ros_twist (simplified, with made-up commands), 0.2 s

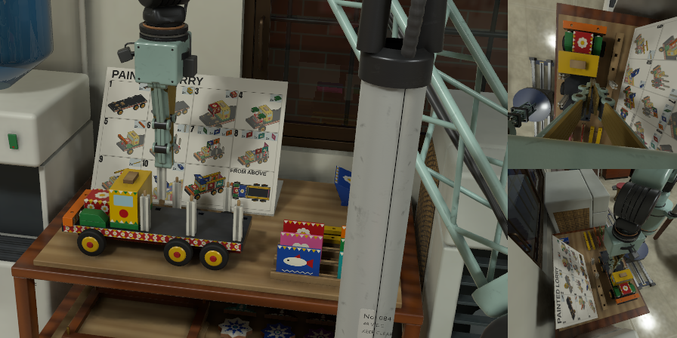R 714 595 190, 0 0 -100, 100 0 0, 4. Camera -606 243 756, 91 12 -40, 15 -99 4

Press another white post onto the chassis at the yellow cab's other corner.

twist: {linear: {x: 0.000, y: 0.032, z: -0.025}, angular: {x: 0.00, y: 0.00, z: 0.00}}
gripper: {position: 0.000}
